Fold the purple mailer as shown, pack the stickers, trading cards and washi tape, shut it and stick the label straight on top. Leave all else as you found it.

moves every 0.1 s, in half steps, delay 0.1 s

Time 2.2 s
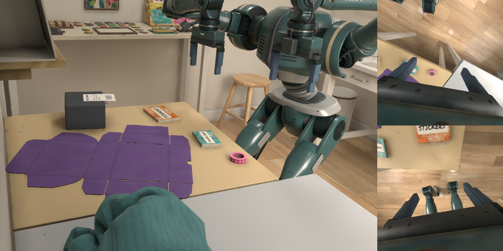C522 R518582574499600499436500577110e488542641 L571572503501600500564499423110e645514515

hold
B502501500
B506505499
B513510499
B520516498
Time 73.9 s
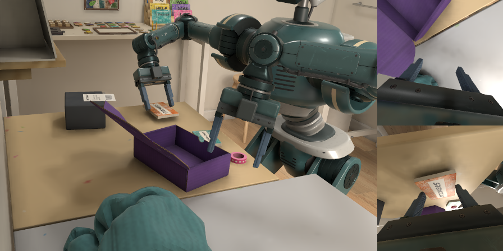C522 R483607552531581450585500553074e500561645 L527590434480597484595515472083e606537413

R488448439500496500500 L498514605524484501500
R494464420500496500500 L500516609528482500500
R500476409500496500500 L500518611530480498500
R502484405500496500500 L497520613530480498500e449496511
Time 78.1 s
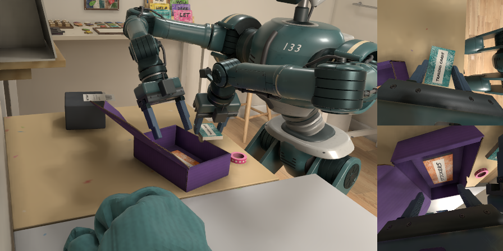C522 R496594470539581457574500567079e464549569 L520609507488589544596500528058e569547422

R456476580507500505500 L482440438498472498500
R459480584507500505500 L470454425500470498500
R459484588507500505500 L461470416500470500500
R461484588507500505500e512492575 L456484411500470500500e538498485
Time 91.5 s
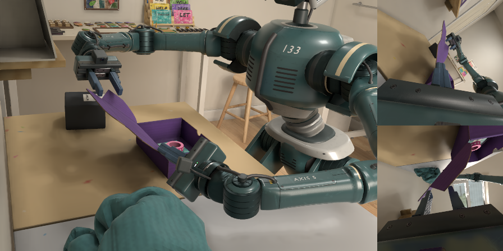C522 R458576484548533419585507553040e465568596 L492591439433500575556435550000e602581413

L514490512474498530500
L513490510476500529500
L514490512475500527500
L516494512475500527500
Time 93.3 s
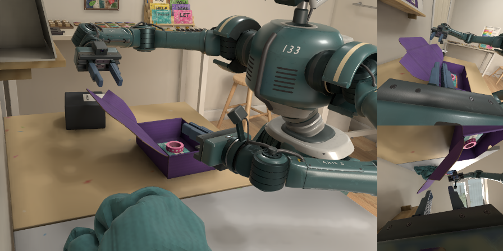C522 R457570491548533419585507553040e466565601 L506580450433500574574507567011e618581413

hold
hold
L500498502
R500500500
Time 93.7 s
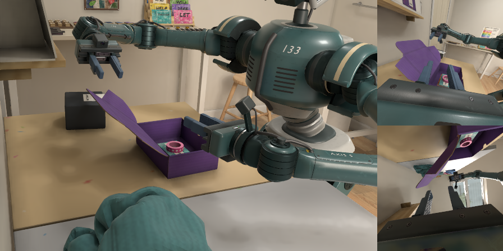C522 R457568493548533419585507553040e466564602 L507578450433500574574507567036e619579413

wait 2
B498499496
B492498484
B483496467
B475494451
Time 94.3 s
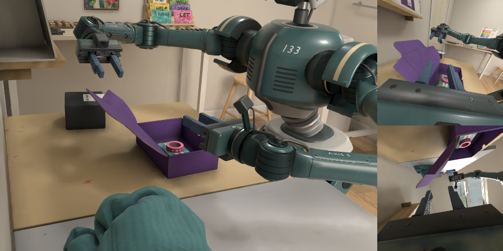C522 R457568498546533417586507550040e471564610 L506578454435499576576507564036e615579414

B469492440
B467492434
B466493433
B469493437
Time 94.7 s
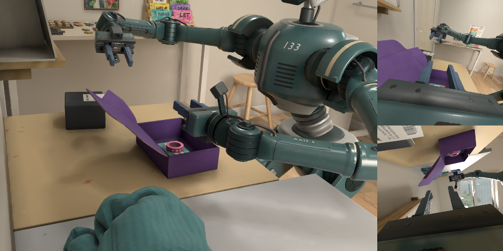C522 R459568528532533411593507536040e488564633 L501578477448499585585507552036e604580419

B473494447
B481495460
B489497477
hold
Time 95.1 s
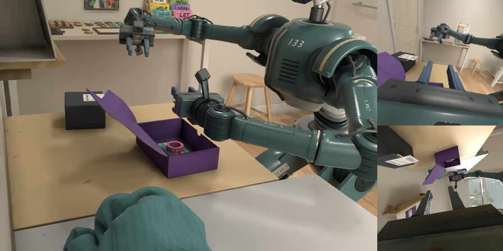C522 R467568557517533407598507521040e513564656 L500578500462500593592507538036e592580426

hold
hold
hold
hold
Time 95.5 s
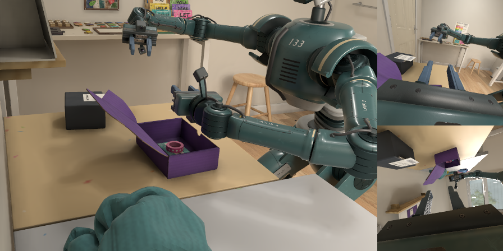C522 R467568559516533407598507520040e514564658 L500578501463499593593507536036e591579427

hold
R493508461500498500500 L487496463502494486500
R486516421500494500500 L476494428502488471500
R482520397500492500500 L476496406503486465500
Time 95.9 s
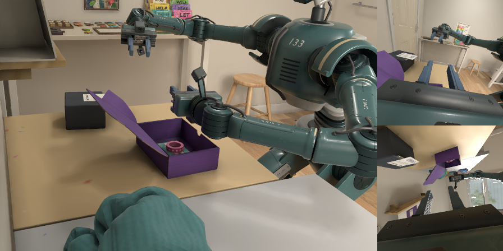C522 R466569551518533407597507522040e510565652 L498577494460502591591497540036e593577426

R480520398500492500500 L482498406503486465500
R480520396500492500500 L489498403503486465500
R480518394502494500500 L495502402505484465500
R482516395500494502500 L505510399506482467500
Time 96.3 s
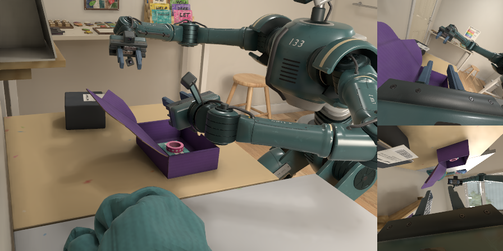C522 R463573531524533409596507527040e503567637 L495577476453510588584476548036e596573425

R481512402500494502500e478496396 L511514400506482467500
R483510416500496500500e485494405 L517520401508482469500
R485508433e494494426 L519524403508482469500
R491506463 L516532405508482469500
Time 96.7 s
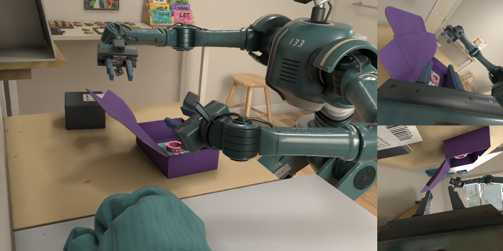C522 R459576510528533410595506531040e498566611 L499582452444518581566451557036e603569423

R496500486 L504534411510480470500
L486534423510480470500
R500500500 L467530436510480470500
L456524453509482475500
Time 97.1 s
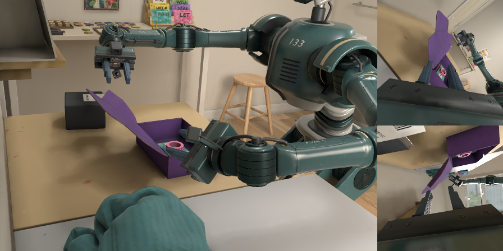C522 R459576508527533410595507531040e498566610 L497589435437525574545434561036e600570423

L457516467506486483500e456500506
L474508483503492492500e474494503
hold
hold
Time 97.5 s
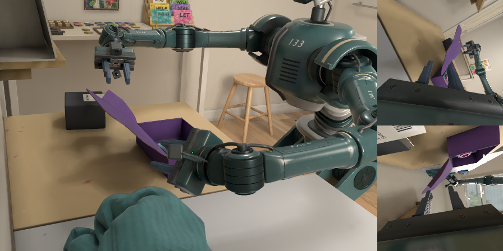C522 R459576508527533410595506531040e498566610 L491591430435528570535429561036e594569424

hold
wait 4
R498500498
hold
hold
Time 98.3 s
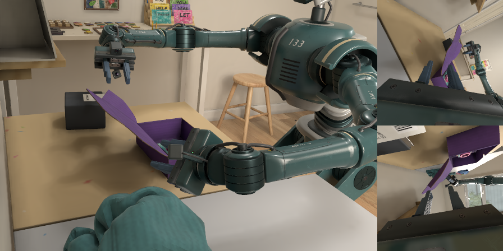C522 R458576508527533410595506531040e498566609 L491591430435528570535429561036e595569424

hold
R502500500 L487502526502502500500
R502500498 L475506554506506503500
R502500498 L465508573511512507500
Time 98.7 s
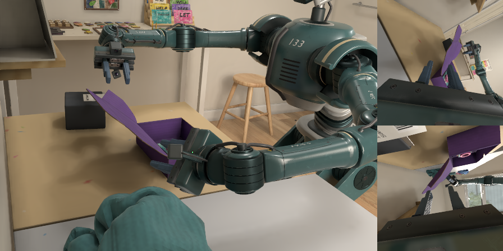C522 R459576508527533410595507531040e498566609 L490591432435528571536429561036e594569424

L462510576515516508500
R502500498 L464510575517516508500
R502500498 L468506567517514510485
R502500498 L483500543513514510500
